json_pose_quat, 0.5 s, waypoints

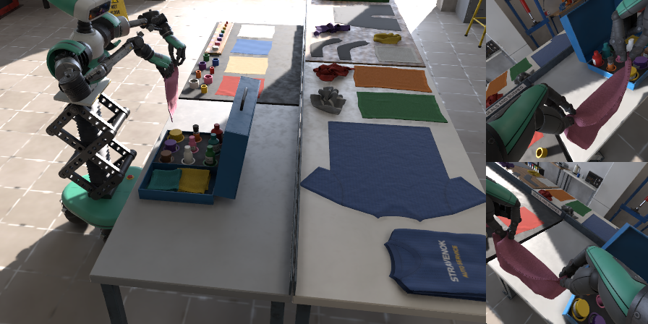R 451 -111 1081, -2 23 -97, 97 26 4, 0, tips 14 40 125, 22 51 126, 8 52 126, -10 43 56, -22 42 51. L 454 74 1056, -3 -22 -97, -95 29 -4, 0, tips 14 -39 125, 25 -51 126, 1 -51 125, -10 -43 56, -22 -42 51. Base. Camera 1055 -2025 2002, -10 81 -58, 99 13 0
{"right": {"position": [0.451, -0.111, 1.081], "rotation": [0.078, -0.603, -0.790, -0.085], "gripper": 0.000, "thumb": [0.014, 0.040, 0.125], "index": [0.022, 0.051, 0.126], "middle": [0.008, 0.052, 0.126], "ring": [-0.010, 0.043, 0.056], "little": [-0.022, 0.042, 0.051]}, "left": {"position": [0.454, 0.074, 1.056], "rotation": [0.078, 0.588, -0.801, 0.083], "gripper": 0.000, "thumb": [0.014, -0.039, 0.125], "index": [0.025, -0.051, 0.126], "middle": [0.001, -0.051, 0.125], "ring": [-0.010, -0.043, 0.056], "little": [-0.022, -0.042, 0.051]}, "base": [0.000, 0.000, 0.000]}

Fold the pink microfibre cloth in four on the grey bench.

{"right": {"position": [0.421, -0.111, 1.068], "rotation": [0.122, -0.606, -0.784, -0.052], "thumb": [0.018, 0.069, 0.112], "index": [0.019, 0.035, 0.119], "middle": [0.005, 0.039, 0.119], "ring": [-0.010, 0.043, 0.055], "little": [-0.021, 0.042, 0.051]}, "left": {"position": [0.423, 0.074, 1.042], "rotation": [0.123, 0.592, -0.795, 0.050], "thumb": [0.018, -0.067, 0.112], "index": [0.021, -0.038, 0.120], "middle": [0.005, -0.039, 0.119], "little": [-0.021, -0.042, 0.051]}}
